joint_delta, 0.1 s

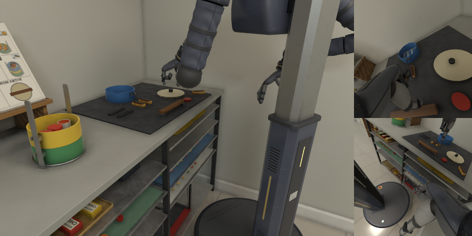R joints -52 30 1 130 49 -63 -34, 118 -201 879, -38 7 -92, 63 74 -21, 96, tips 15 -12 123, 21 106 124, 4 106 125, -13 107 122, -28 104 102. L joints 9 12 -35 106 -20 -92 74, 478 145 924, 6 -6 -100, -77 -64 -1, 38, tips 15 -11 124, 15 -83 125, 7 -43 74, -10 -40 66, -21 -39 59. Torso joints 868. Base. Camera -576 800 1253, 77 -51 -39, -55 -84 0

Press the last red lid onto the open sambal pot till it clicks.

R499501501500502501499500t500500500i500500500m500500500r500500500l500500500 L538459432432485499555501t500500500i500500500m500500500r500500500l500500500 B500500500
